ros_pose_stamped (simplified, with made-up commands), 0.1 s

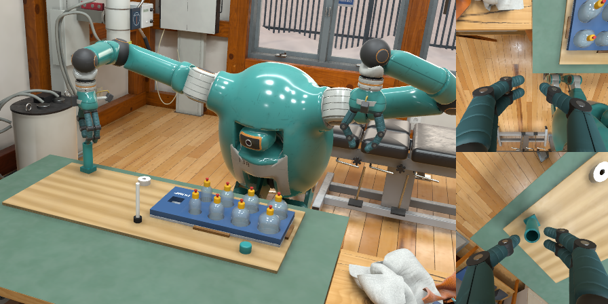R 397 -471 128, 0 0 -100, 53 85 0, 38, tips 0 -28 145, 12 27 147, -12 27 147. L 331 338 243, 0 0 -100, 0 -100 0, 24, tips 0 21 145, 12 -20 146, -12 -20 146. Base. Camera 1638 483 690, -87 -34 -36, -39 92 6
right_pose: {position: {x: 0.3970, y: -0.4711, z: 0.1283}, orientation: {x: -0.273, y: -0.962, z: -0.001, w: 0.001}}
right_gripper: {position: 0.0382}
right_thumb: {thumb_x: 0.0000, thumb_y: -0.0282, thumb_z: 0.1454}
right_index: {index_x: 0.0115, index_y: 0.0271, index_z: 0.1469}
right_middle: {middle_x: -0.0115, middle_y: 0.0270, middle_z: 0.1467}
left_pose: {position: {x: 0.3308, y: 0.3379, z: 0.2427}, orientation: {x: -1.000, y: 0.002, z: -0.001, w: 0.002}}
left_gripper: {position: 0.0237}
left_thumb: {thumb_x: 0.0000, thumb_y: 0.0208, thumb_z: 0.1454}
left_index: {index_x: 0.0115, index_y: -0.0202, index_z: 0.1462}
left_middle: {middle_x: -0.0115, middle_y: -0.0198, middle_z: 0.1462}
base: {forward: 0.0000, left: 0.0000, turn_left: 0.000}

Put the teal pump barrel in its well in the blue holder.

right_pose: {position: {x: 0.3980, y: -0.4733, z: 0.1266}, orientation: {x: -0.261, y: -0.965, z: 0.002, w: 0.001}}
right_gripper: {position: 0.0383}
right_thumb: {thumb_x: 0.0000, thumb_y: -0.0283, thumb_z: 0.1454}
right_index: {index_x: 0.0115, index_y: 0.0272, index_z: 0.1468}
right_middle: {middle_x: -0.0115, middle_y: 0.0271, middle_z: 0.1467}
left_pose: {position: {x: 0.3311, y: 0.3379, z: 0.2426}, orientation: {x: -1.000, y: 0.001, z: -0.001, w: 0.002}}
left_gripper: {position: 0.0236}
left_thumb: {thumb_x: 0.0000, thumb_y: 0.0205, thumb_z: 0.1455}
left_index: {index_x: 0.0115, index_y: -0.0200, index_z: 0.1462}
left_middle: {middle_x: -0.0115, middle_y: -0.0205, middle_z: 0.1462}
